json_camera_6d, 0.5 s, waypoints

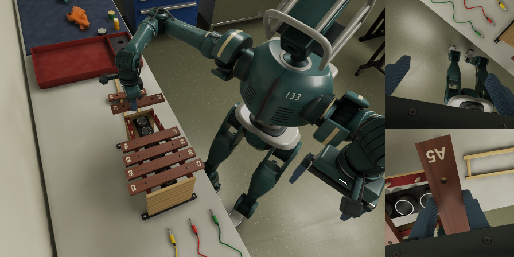R -234 -96 1016, -11 58 81, -40 -77 50, 37. L 269 142 560, -10 59 80, -76 -57 32, 110. Base. Camera 1029, 10 -59 -80
{"right": {"position": [-0.234, -0.096, 1.016], "rotation": [-0.911, 0.267, -0.314, -0.398, -0.770, 0.499], "gripper": 0.037}, "left": {"position": [0.269, 0.142, 0.560], "rotation": [-0.646, 0.574, -0.503, -0.757, -0.567, 0.325], "gripper": 0.110}, "base": [0.000, 0.000, 0.000]}

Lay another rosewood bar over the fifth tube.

{"right": {"position": [-0.196, -0.028, 0.961], "rotation": [-0.901, 0.288, -0.325, -0.422, -0.760, 0.495], "gripper": 0.028}, "left": {"position": [0.269, 0.142, 0.560], "rotation": [-0.646, 0.574, -0.503, -0.757, -0.567, 0.324], "gripper": 0.110}, "base": [0.000, 0.000, 0.000]}
